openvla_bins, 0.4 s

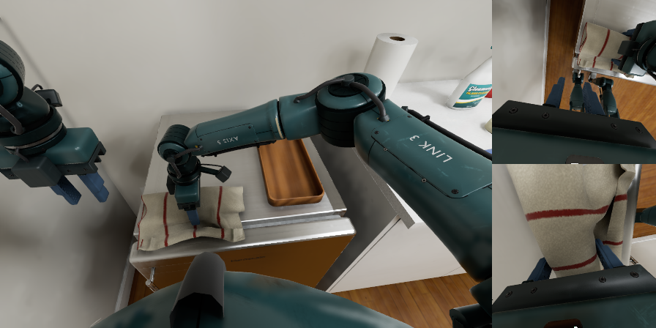R -131 110 572, 0 70 71, 15 70 -70, 74. L -265 51 370, -1 69 72, 99 -8 9, 35. Base. Head -9 46. Camera 1353, 0 -69 -72

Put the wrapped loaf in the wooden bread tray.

127 113 114 128 128 128 165 128 128 128 128 128 128 81 128 128 128 128 128
